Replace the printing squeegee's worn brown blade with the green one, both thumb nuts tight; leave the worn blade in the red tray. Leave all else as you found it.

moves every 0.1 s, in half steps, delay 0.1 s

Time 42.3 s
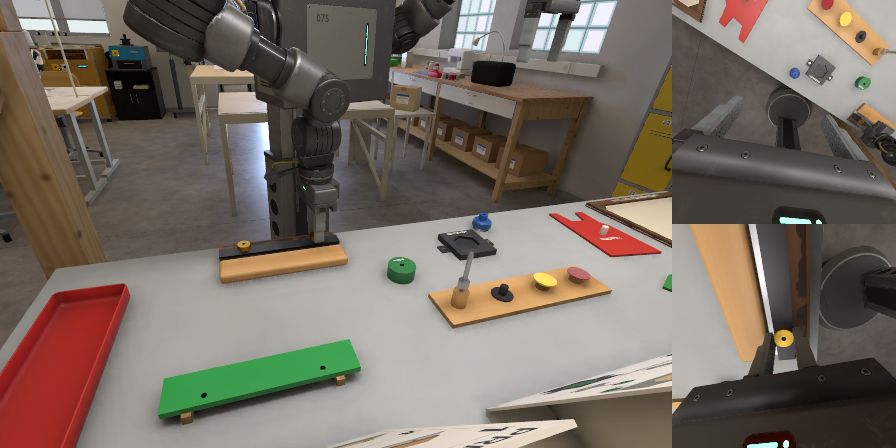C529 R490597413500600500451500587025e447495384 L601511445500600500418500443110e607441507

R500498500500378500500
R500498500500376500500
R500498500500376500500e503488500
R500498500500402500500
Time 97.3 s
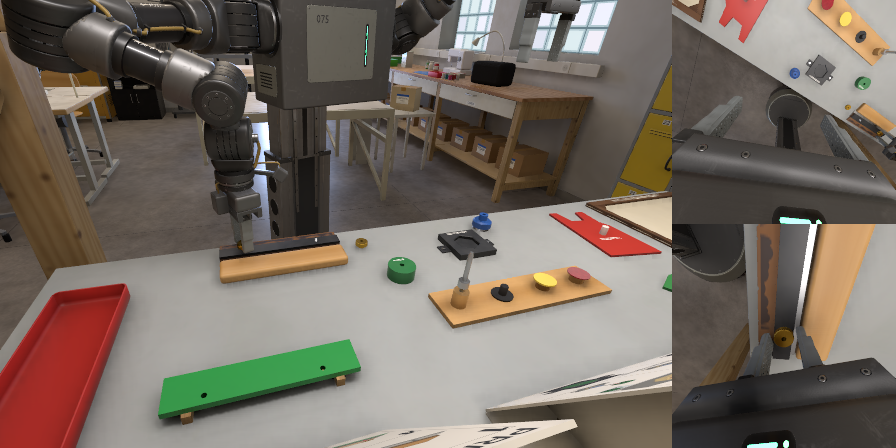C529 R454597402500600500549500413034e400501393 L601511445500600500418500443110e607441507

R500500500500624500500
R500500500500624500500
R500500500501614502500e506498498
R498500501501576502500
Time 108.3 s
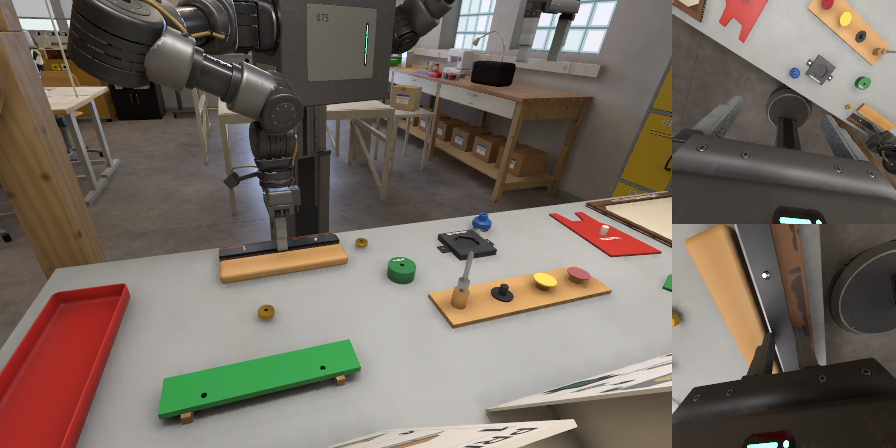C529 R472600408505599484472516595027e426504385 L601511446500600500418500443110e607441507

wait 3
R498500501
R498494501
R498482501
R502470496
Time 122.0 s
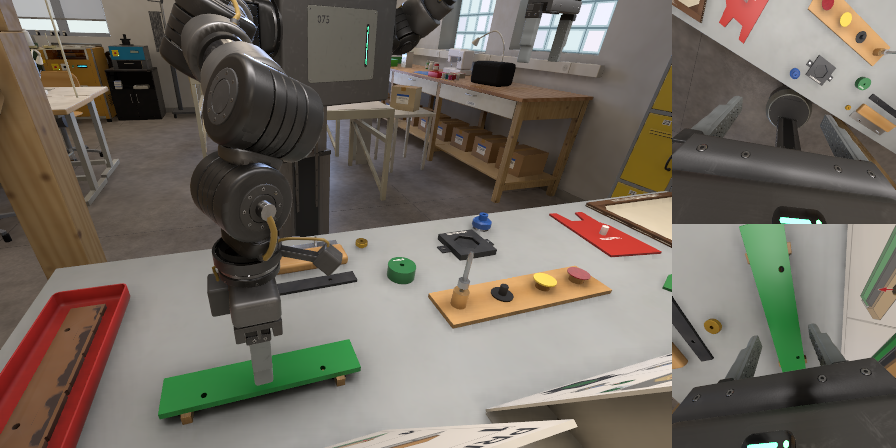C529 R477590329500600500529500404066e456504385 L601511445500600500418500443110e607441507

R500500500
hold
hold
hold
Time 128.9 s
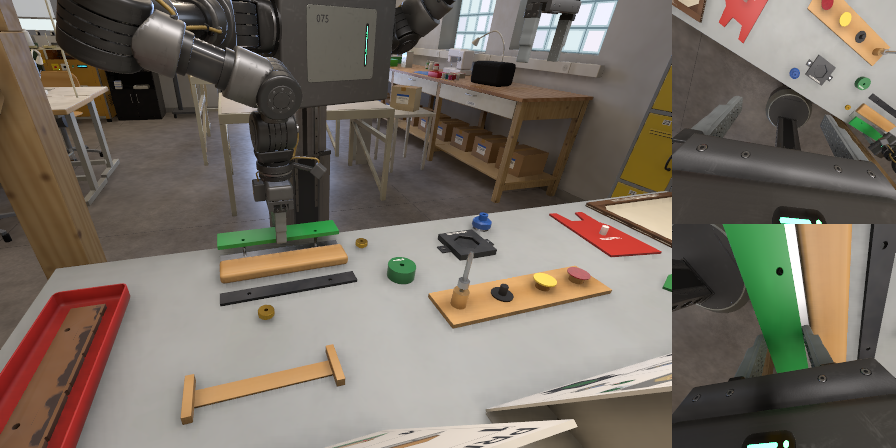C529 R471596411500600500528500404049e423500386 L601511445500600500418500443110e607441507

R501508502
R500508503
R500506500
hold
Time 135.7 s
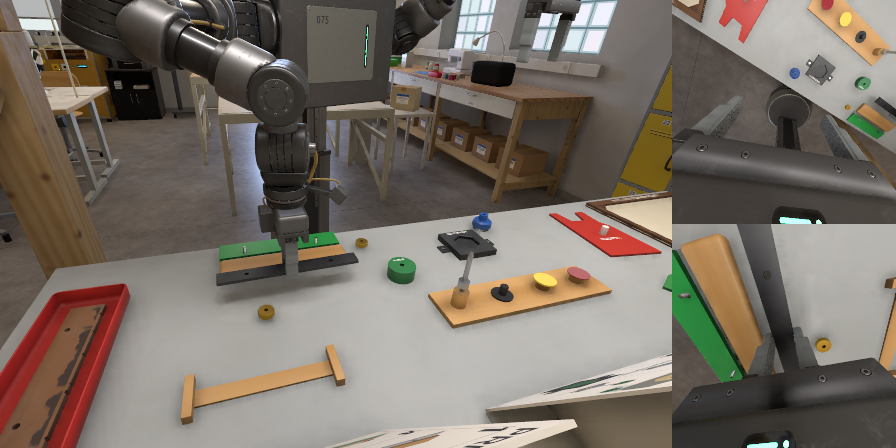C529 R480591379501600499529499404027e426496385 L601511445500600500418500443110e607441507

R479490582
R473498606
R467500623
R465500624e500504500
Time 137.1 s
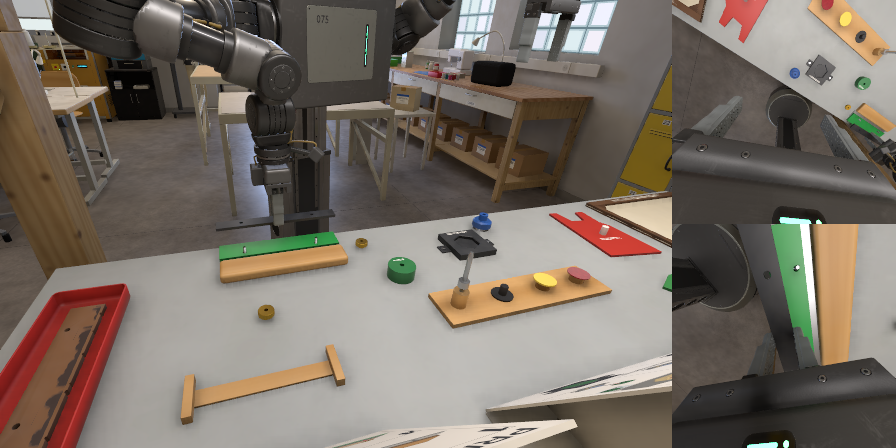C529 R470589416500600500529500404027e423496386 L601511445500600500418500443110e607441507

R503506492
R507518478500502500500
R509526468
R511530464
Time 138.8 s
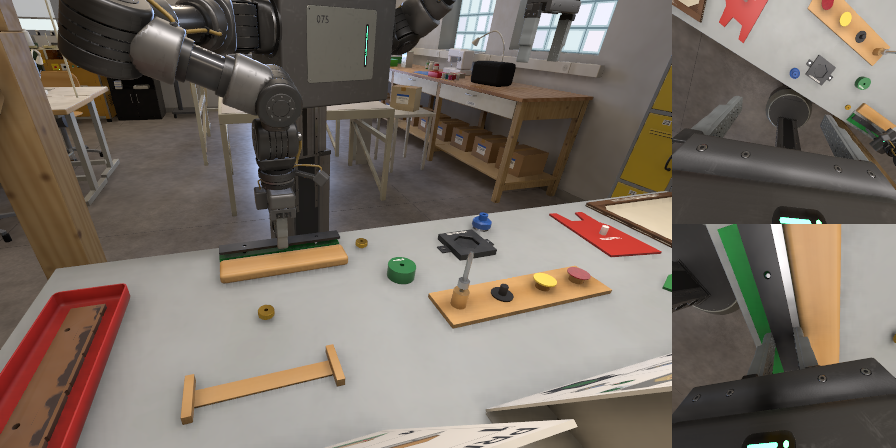C529 R472598408500600500528500404027e423502386 L601511445500600500418500443110e607441507

R500504503
R500510503
R498514501
R498512501
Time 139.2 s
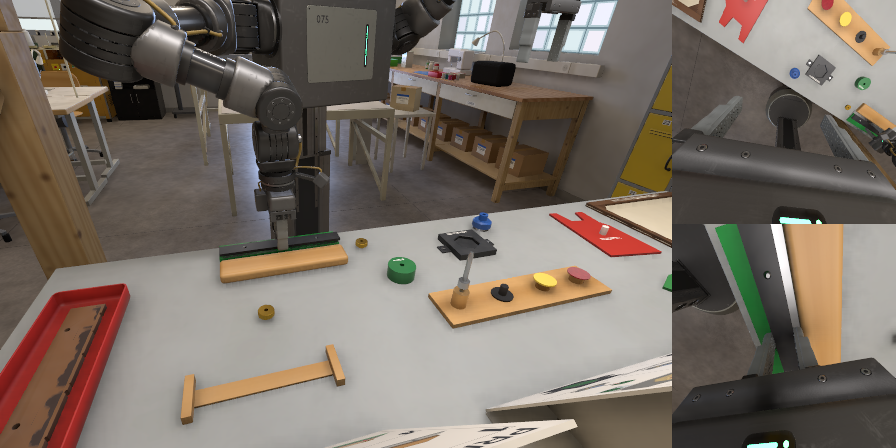C529 R472599408500600500528500404027e423502386 L601511445500600500418500443110e607441507

hold
hold
R500502500500502500515
R501502502500500500504
hold
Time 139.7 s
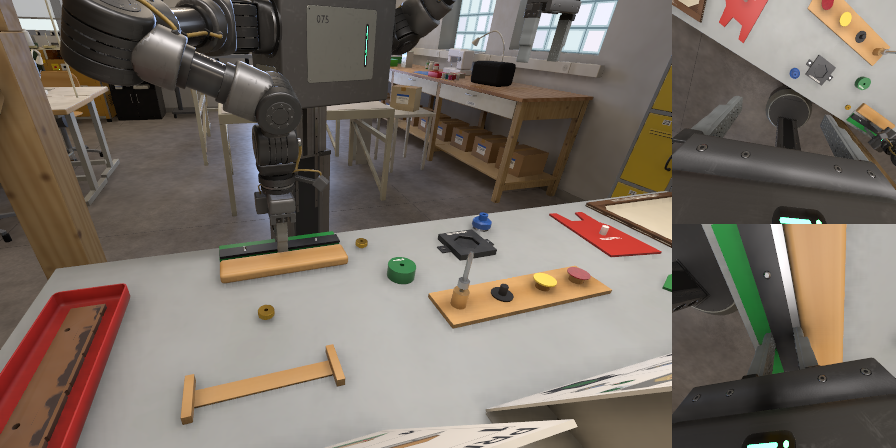C529 R472600408500600500528500404027e423504386 L601511445500600500418500443110e607441507

hold
R498498501
R498494501
R498488501
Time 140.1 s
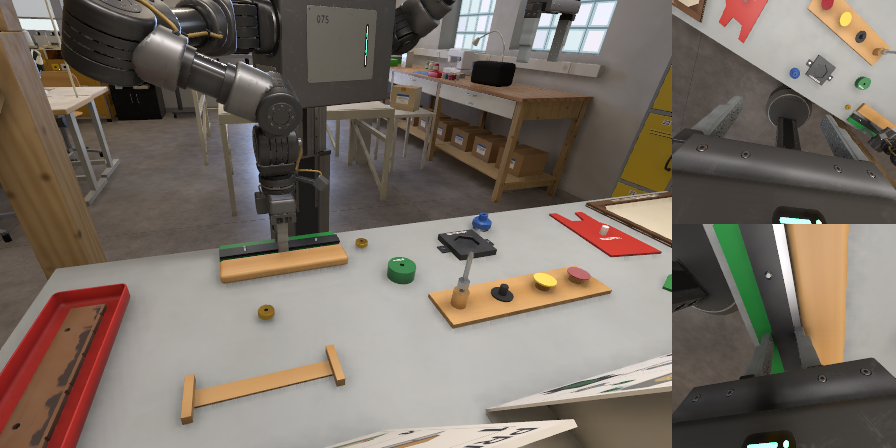C529 R472601408500600500528500404031e423504386 L601511445500600500418500443110e607441507

R500476500
R500468500e500472500
R500468500
R502474499500494500509
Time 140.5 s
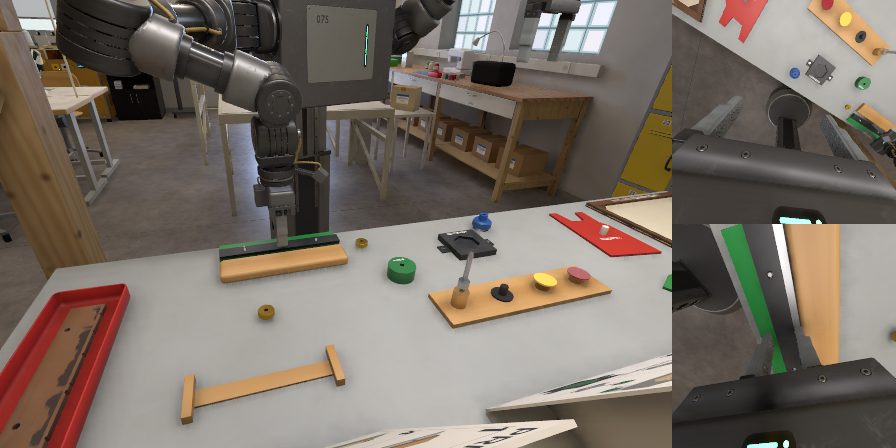C529 R472596408500600500528500404031e423501386 L601511445500600500418500443110e607441507

R502484490501468502500
R503494476501436502500
R505500451500406500500
R506500428500390500500e489488502
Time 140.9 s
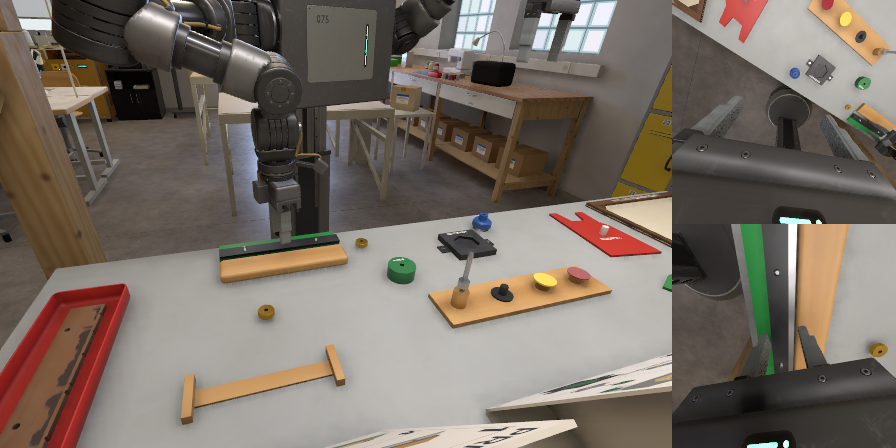C529 R473593405500600500555500416040e422498386 L601511445500600500418500443110e607441507

R507500408500384500500
R507500398500384500500
R503500394499386498500
R499498389499384498500e507486499
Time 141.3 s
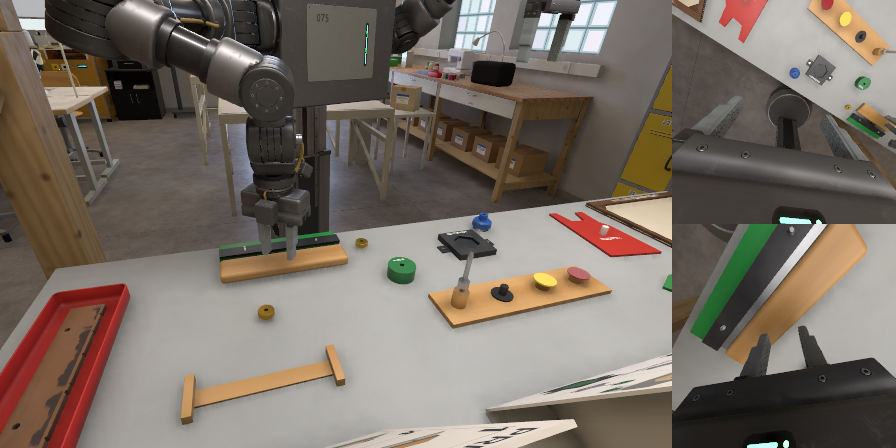C529 R474593387500600501598500478040e421496386 L601511445500600500418500443110e607441507

R496500392499380498500e521482497
R495500400499378498500
R494500423499384498500
R494502444497396500500e511500498
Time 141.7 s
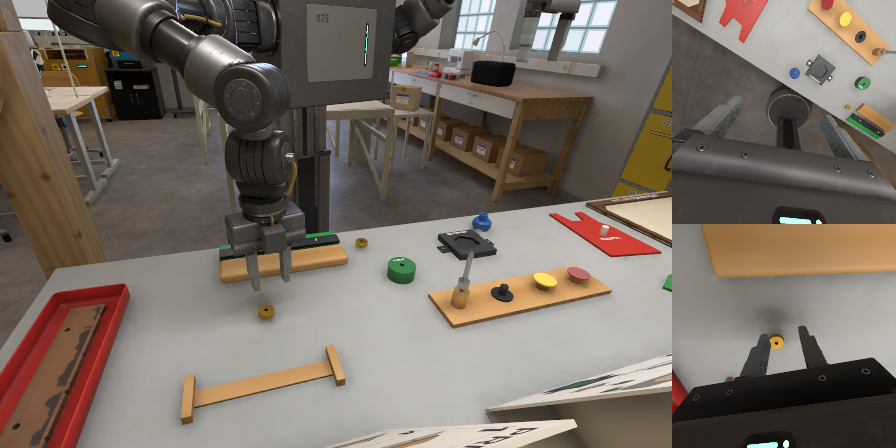C529 R473593367500600501583499555040e423493386 L601511445500600500418500443110e607441507

R496504469497426500500e504508499
R497506487498460501500
R500504497500486500500
R500502500500496500500
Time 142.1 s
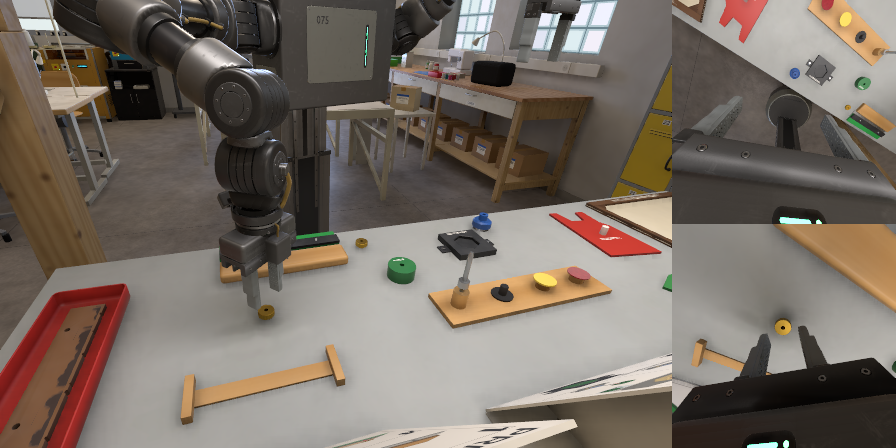C529 R472594361500600500552500585040e425494385 L601511445500600500418500443110e607441507

hold
hold
R500506500
R500516497
R500532497
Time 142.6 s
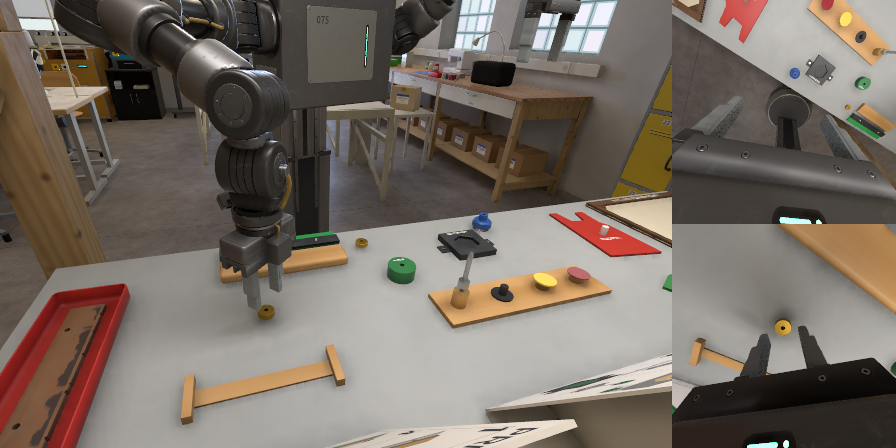C529 R472595361500600500552500586040e426494385 L601511445500600500418500443110e607441507

R499544498
R500538500
R500524500
hold
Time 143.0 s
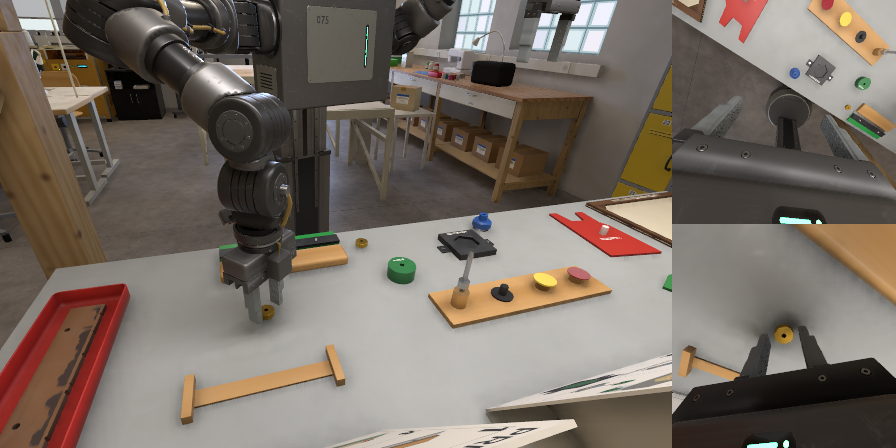C529 R472602361500600500552500586040e427498385 L601511445500600500418500443110e607441507

R500502503
hold
R500500500500500500460
hold
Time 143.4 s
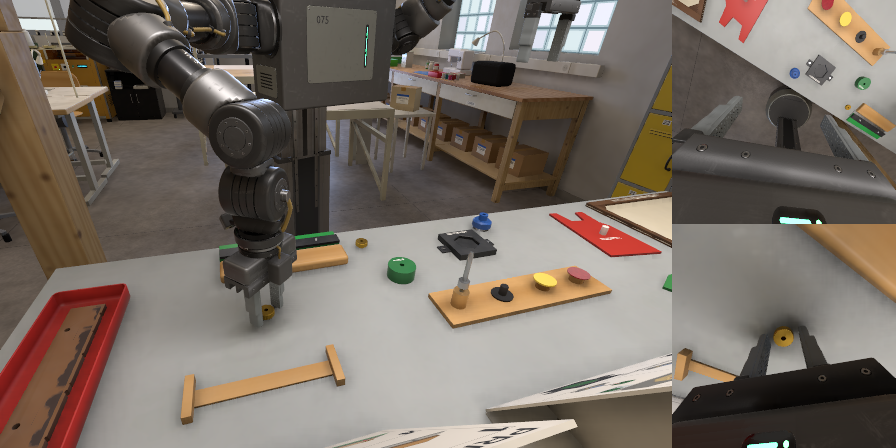C529 R472603361500600500552500586040e428499385 L601511445500600500418500443110e607441507

hold
hold
hold
hold
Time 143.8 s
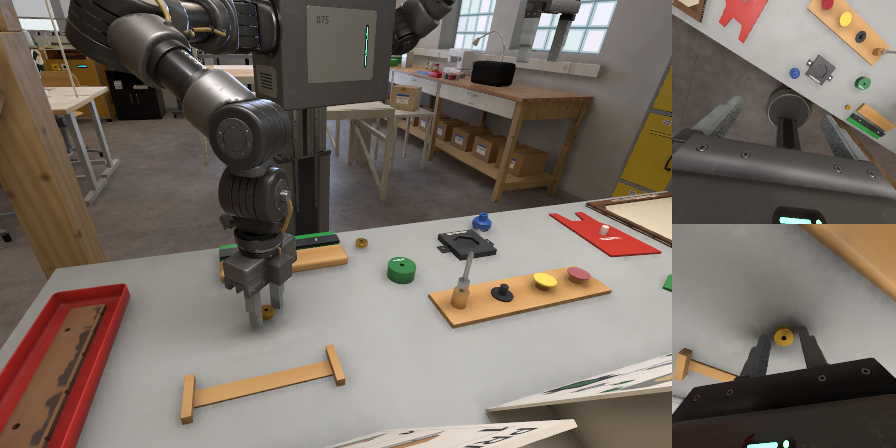C529 R473603361500600500552500586034e428499385 L601511445500600500418500443110e607441507

hold
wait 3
R498484501
R498464501
R500434500500498500500
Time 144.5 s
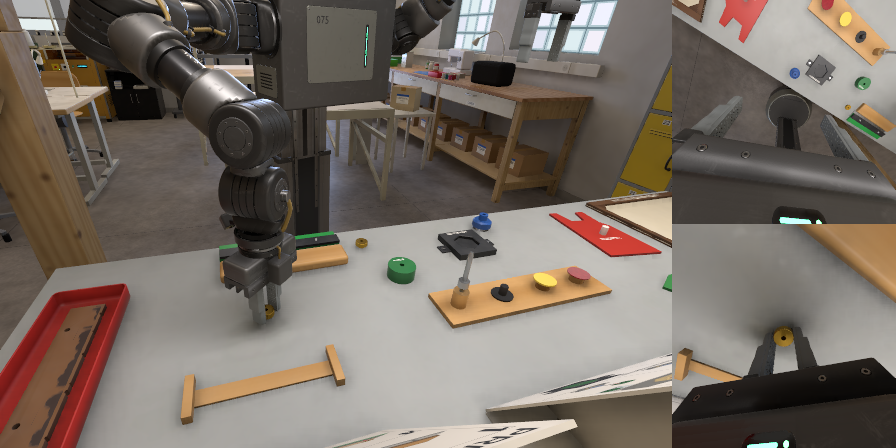C529 R472602361500600500552500586026e427499385 L601511445500600500418500443110e607441507

R498418504500490500500
R490434522500464500500
R477466547500434500500
R460492578500404500500
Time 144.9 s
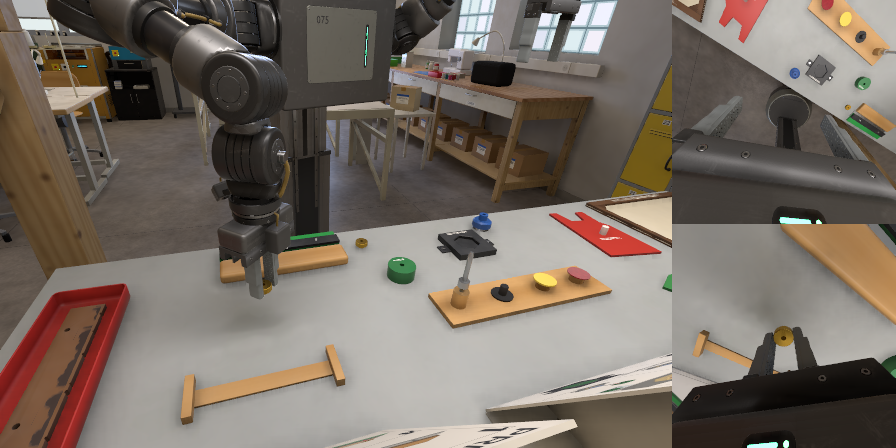C529 R472589362500600500543500590026e423491386 L601511445500600500418500443110e607441507

R449498603500386500500e425500521
R442500622501378502500
R446498627501380502500
R454500620503378500500
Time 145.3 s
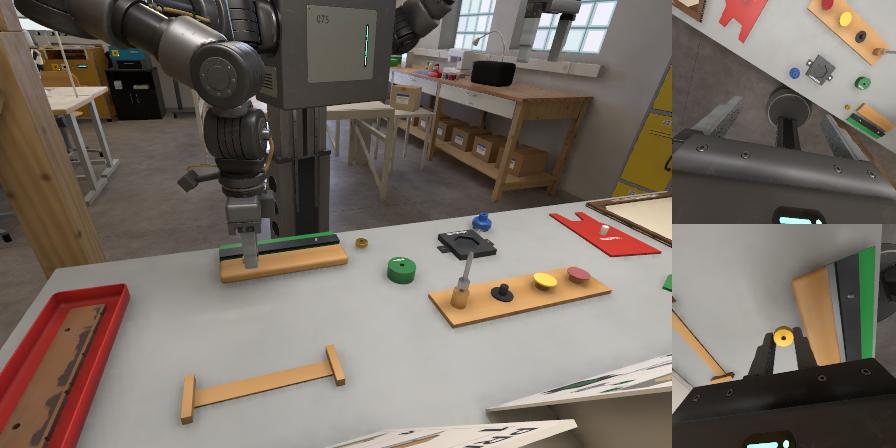C529 R463588380500600499473501596026e410490390 L600511445500600500418500443110e607441507

R464500604503380500500
R474502571501394502500e481502509
R486500539501414502500e494496502
R495500515500446500500
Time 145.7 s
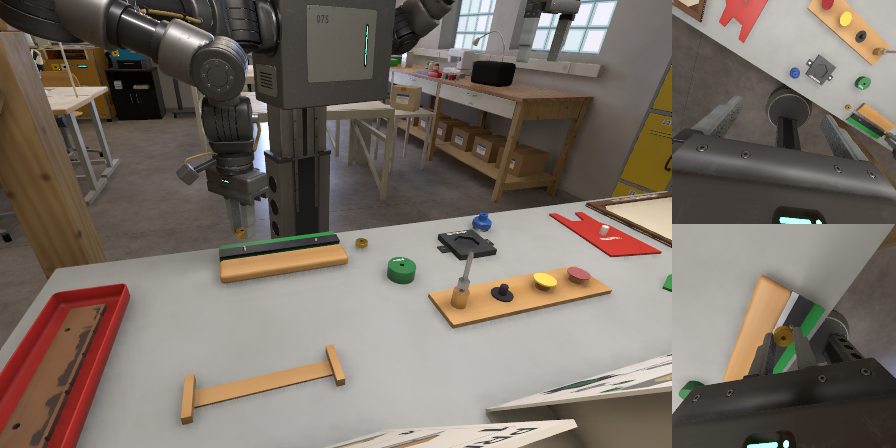C529 R455588401500600500412500548026e401491393 L601511445500600500418500443110e607441507

R500500506500476500500
R501500502500494500500
hold
hold
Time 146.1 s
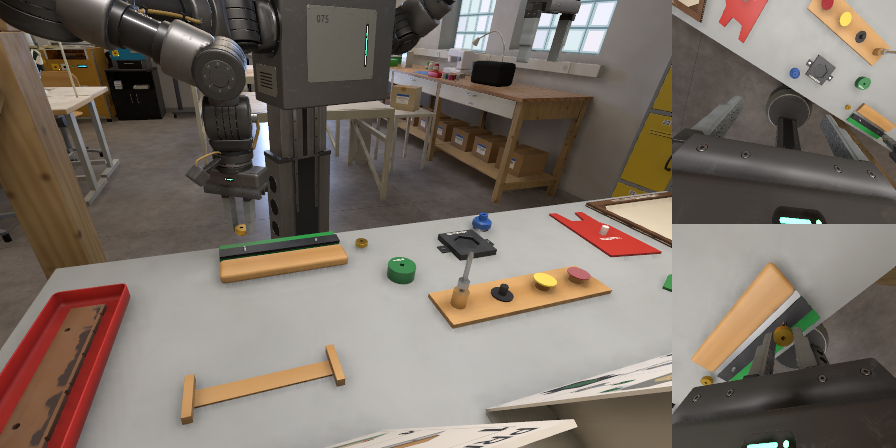C529 R454588403500600500403500525026e401491393 L601511445500600500418500443110e607441507

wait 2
R500504503
R500508503
R500520503
R500528500
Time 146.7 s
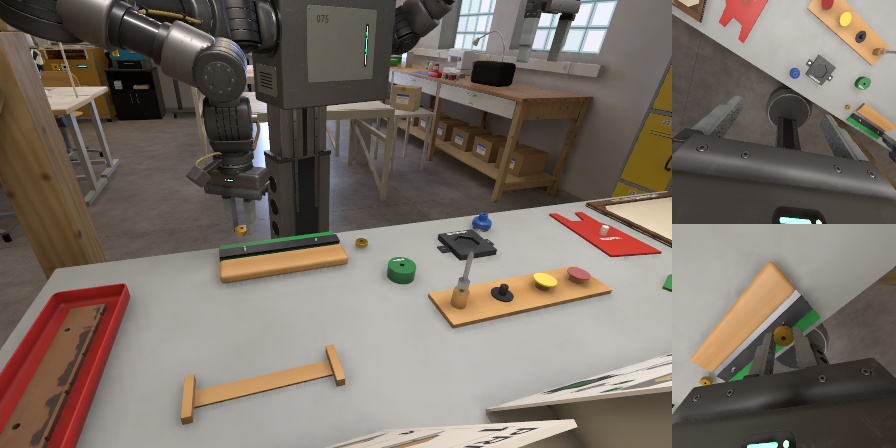C529 R454589403500600500403500525026e401492393 L601511445500600500418500443110e607441507

R500536500e503536497
R500534500
R498526501
R500514500500508500500
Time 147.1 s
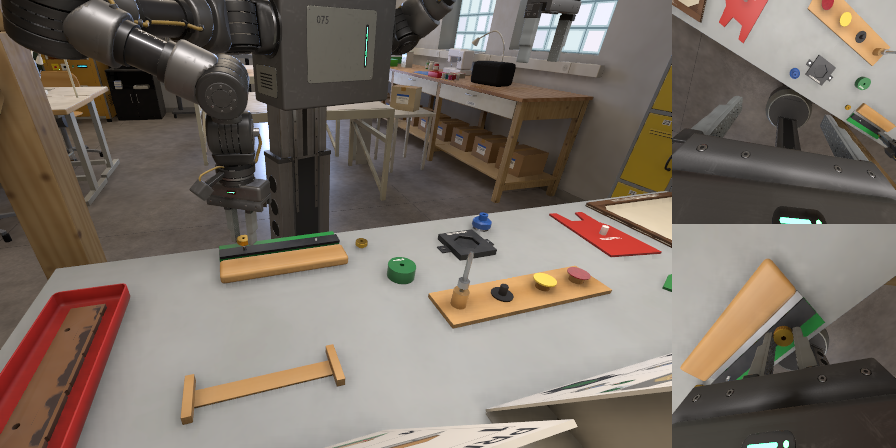C529 R454595403500600500403500525026e402497392 L601511445500600500418500443110e607441507

R501506502500546500500
R500502500500588500500
R500502500500614500500e500500500 Le502500499
R500502500500622500500
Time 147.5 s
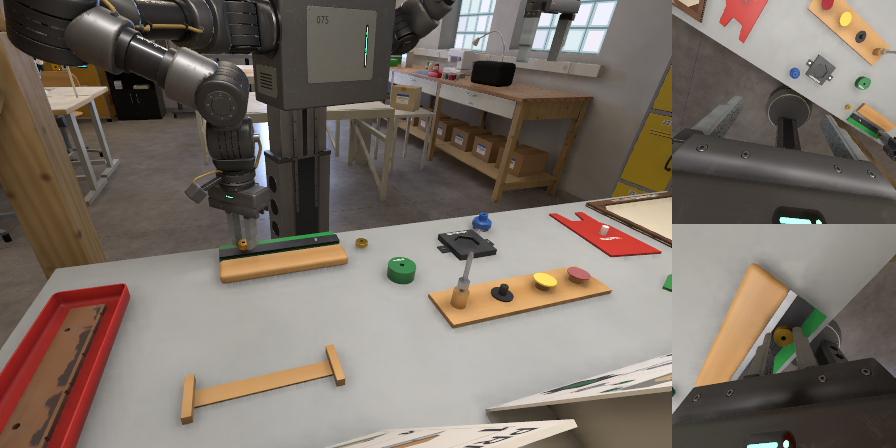C529 R454597403500600500414500551026e402499392 L601511445500600500418500443110e607441507

R498502501500626500500
R498502501500624500500
R497502503500624500500e499500498
R497502503500626500500
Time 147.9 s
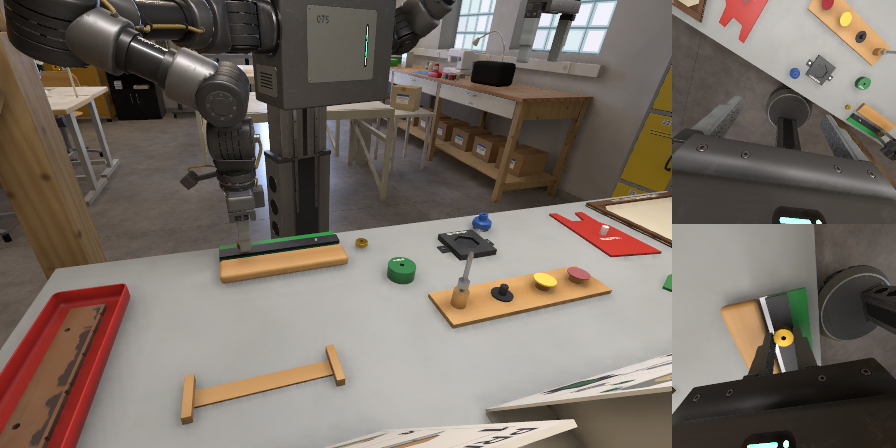C529 R455597402500600500479500598026e402499392 L601511445500600500418500443110e607441507

R500502503500624500500
R500502503500624500500e500502500 Le498500501
R500502503500622500500
R500502503500624500500
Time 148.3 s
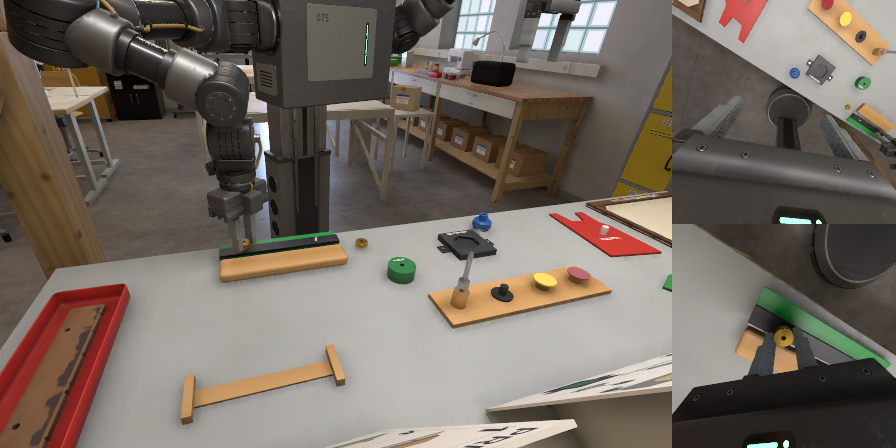C529 R454597403500600500559500580026e402499392 L601511445500600500418500443110e607441507

R500502503500624500500e502502499
R501502502500622500500
R501502502500624500500
R501502502500626500500e503498497
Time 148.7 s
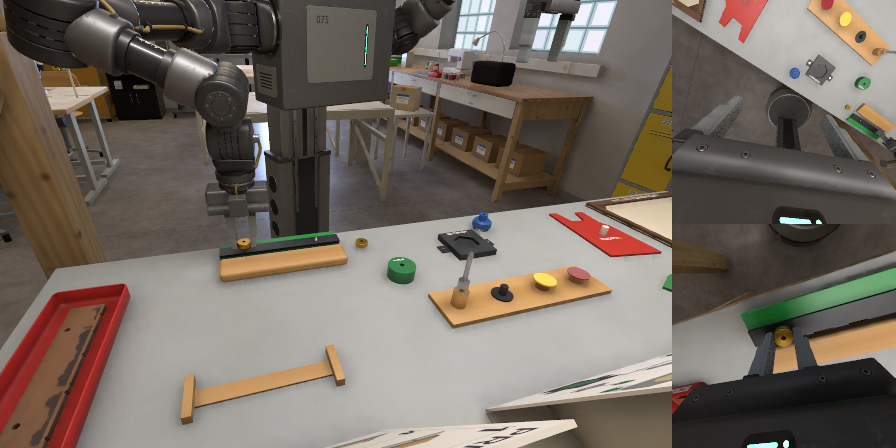C529 R454597403500600500599500511026e402499392 L601511445500600500418500443110e607441507

R501502502500624500500
R503502500500622500500
R503502500500624500500
R503502500500624500500e503500497
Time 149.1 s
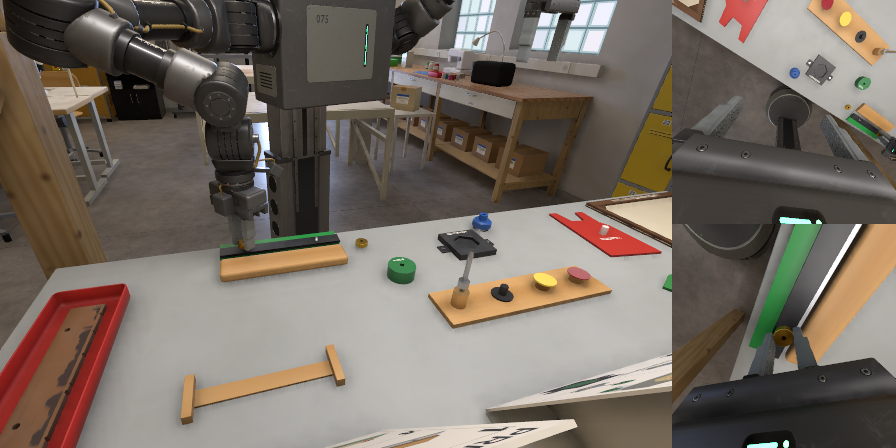C529 R454597403500600500574500433026e402499392 L600511445500600500418500443110e607441507

R503502500500622500500
R502502499500624500500
R503504497500624500500
R503504497500624500500e500500497
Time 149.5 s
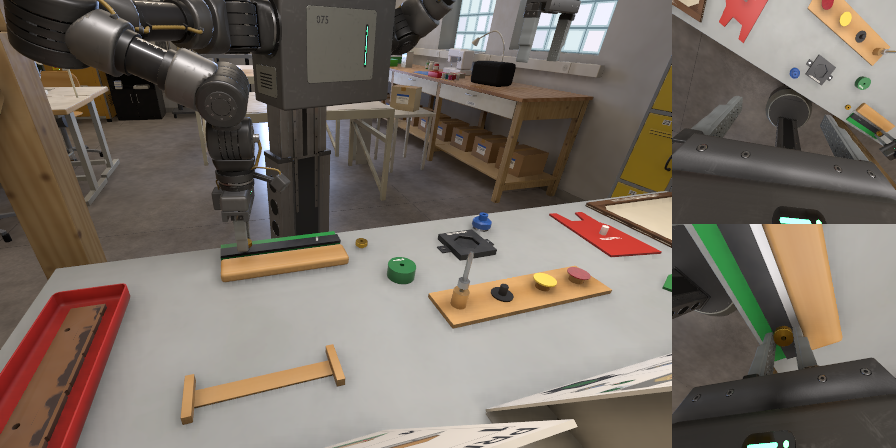C529 R454597403500600500500500400026e402500392 L600511446500600500418500443110e607441507

R502504499500624500500
R502504499500614500500
R500504497500576500500
R500504497500534500500
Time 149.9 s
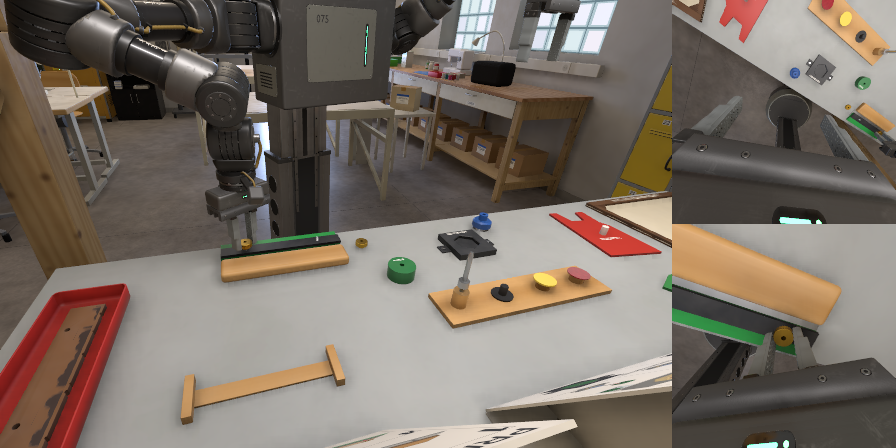C529 R454597403500600500427500432026e402500392 L601511446500600500418500443110e607441507

hold
hold
R499504496500500500514
R499504496500500500508
hold
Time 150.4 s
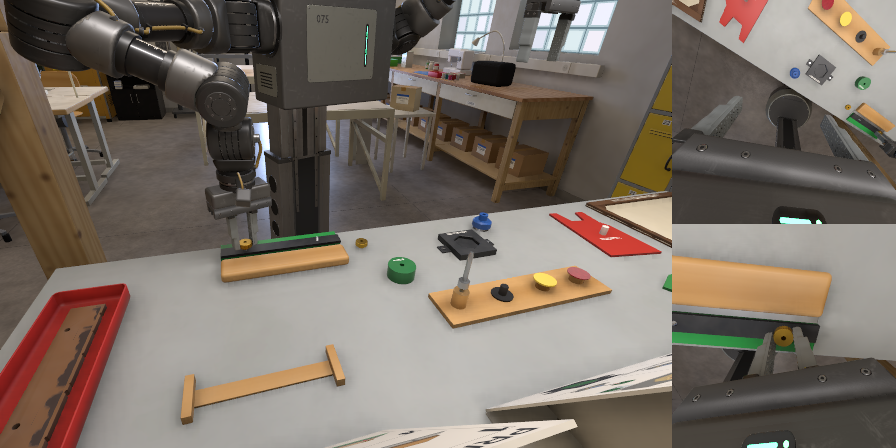C529 R454597403500600501417500444026e401500393 L601511446500600500418500443110e607441507

hold
R502500499500492500500
R501498502500452500500e506492498
R501498502500410500500
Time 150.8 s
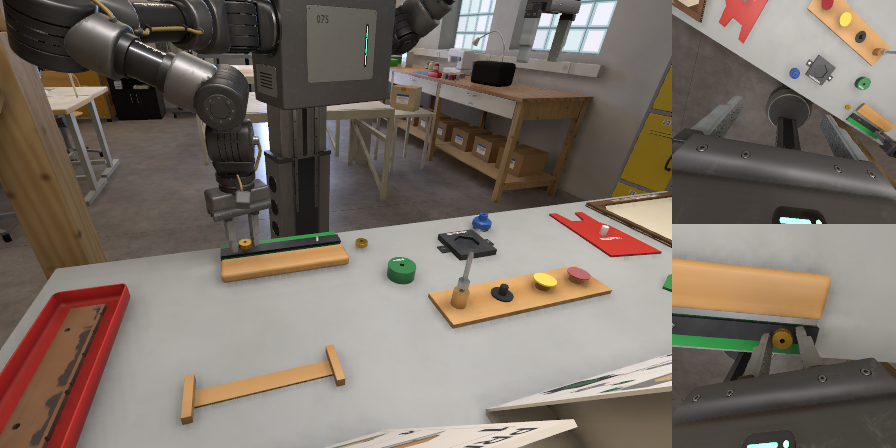C529 R454598403500600501418500443034e401500393 L601511445500600500418500443110e607441507

R500498500499384498500
R500500500500378500500
R500500500500376500500e503496497
R500500500500376500500
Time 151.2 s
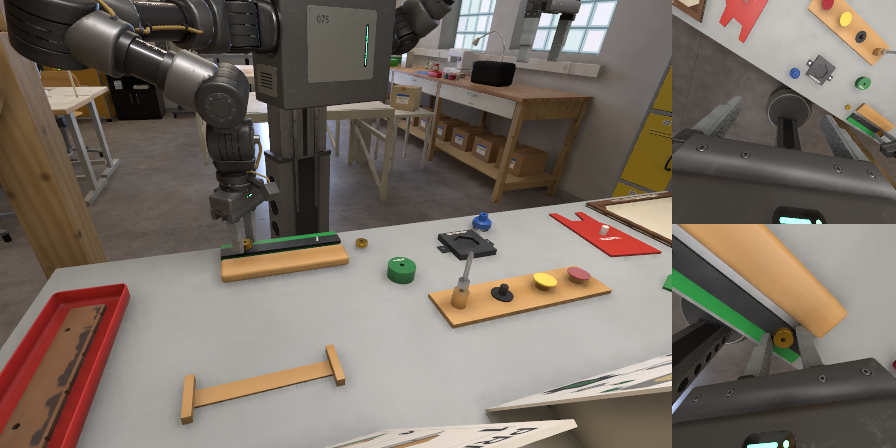C529 R454597403500600500473500404034e402500392 L601511445500600500418500443110e607441507

R500498500500376500500
R501500502500378500500
R500500500500376500500e503496500
R500500500500376500500
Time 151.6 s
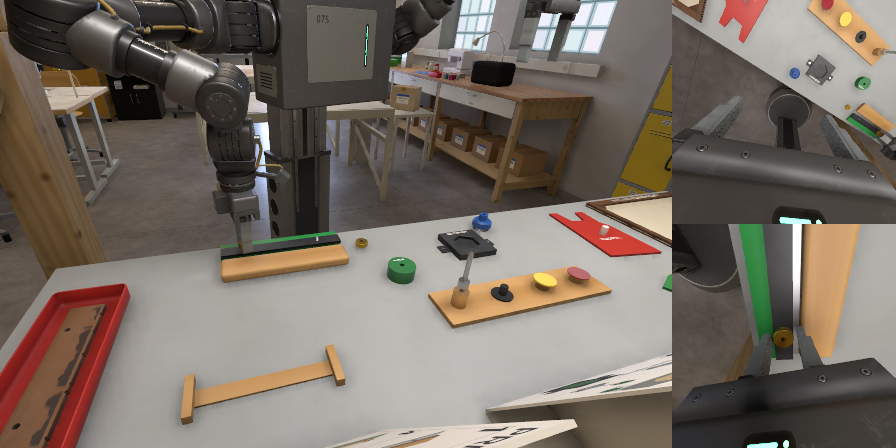C529 R455597403500600500554500416034e402500392 L601511445500600500418500443110e607441507

R500498500499378498500
R501500502499378498500
R500500500500378500500e502496496
R500500500500378500500
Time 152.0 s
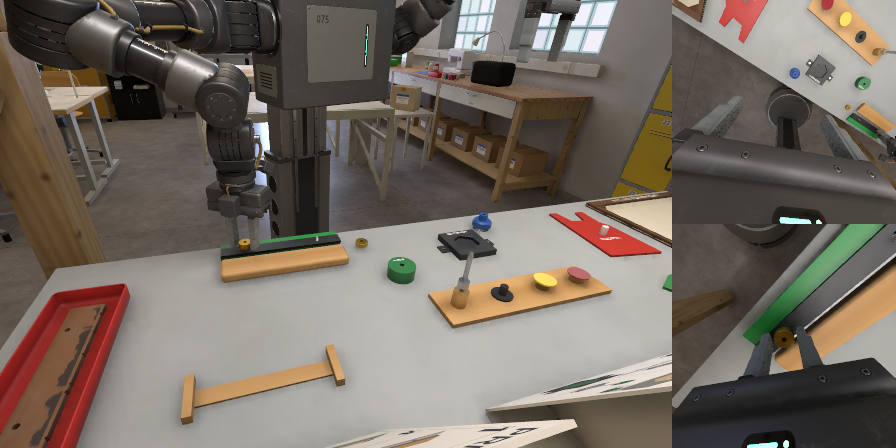C529 R455597403500600500599500484034e402500392 L601511445500600500418500443110e607441507

R500498500500376500500
R500500500500376500500
R500500500500376500500e500498497
R500500500500378500500
